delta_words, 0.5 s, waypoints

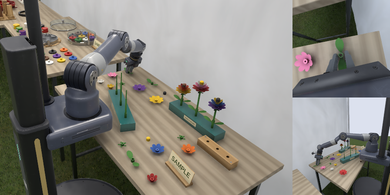R -62 857 1775, -26 91 31, 76 0 65, 24. Base. Camera 876, 3 51 86, 100 -6 0

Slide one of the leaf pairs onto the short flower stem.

R right 1 near 1 close 7 B500500500
